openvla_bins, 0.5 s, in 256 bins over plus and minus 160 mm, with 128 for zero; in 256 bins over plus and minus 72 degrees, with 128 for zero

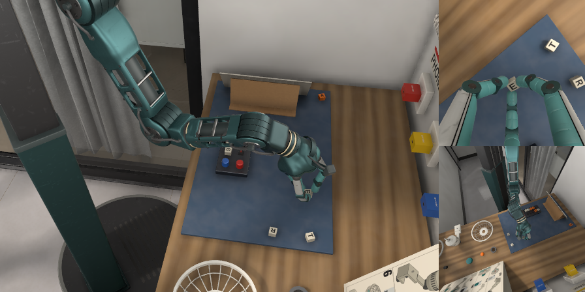R 214 107 1063, 32 72 62, -93 36 6, 17, tips 0 -16 152, 14 8 152, -16 9 152. Base. Camera 932, -1 -66 -75

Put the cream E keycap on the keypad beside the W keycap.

69 61 171 125 150 104 5 128 128 128 128 128 128 128 128 128 128 128 128
